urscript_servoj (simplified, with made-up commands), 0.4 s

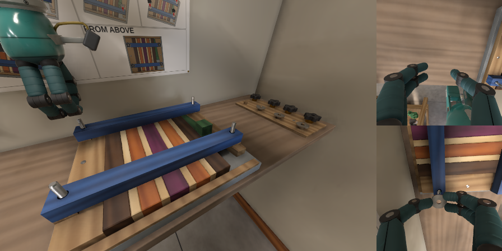R joints 95 14 -67 67 -98 93 64, 478 92 99, 0 1 -100, -99 -11 0, 18, tips 0 -20 130, 12 14 131, -12 16 131. L joints 125 84 -121 127 -77 63 -28, 363 276 131, 1 -1 -100, 10 -99 1, 44, tips 0 31 145, 12 -30 147, -12 -30 146. Torso joints 478. Base. Head -22 33. Camera 191 -33 211, 78 -31 -55, -37 -93 0
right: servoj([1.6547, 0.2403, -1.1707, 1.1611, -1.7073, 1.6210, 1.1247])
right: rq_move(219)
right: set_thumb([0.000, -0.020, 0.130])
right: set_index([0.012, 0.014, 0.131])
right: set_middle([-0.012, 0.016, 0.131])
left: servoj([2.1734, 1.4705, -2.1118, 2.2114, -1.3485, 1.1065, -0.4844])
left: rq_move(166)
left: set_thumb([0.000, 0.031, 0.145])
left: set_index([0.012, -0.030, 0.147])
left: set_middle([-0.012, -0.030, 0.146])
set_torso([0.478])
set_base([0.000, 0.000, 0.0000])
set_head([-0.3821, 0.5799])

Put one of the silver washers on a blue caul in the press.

right: servoj([1.6386, 0.2454, -1.1792, 1.1699, -1.7168, 1.6065, 1.1244])
right: rq_move(248)
right: set_thumb([0.000, -0.016, 0.128])
right: set_index([0.012, 0.013, 0.130])
right: set_middle([-0.012, 0.013, 0.130])
set_base([0.000, 0.000, 0.0005])
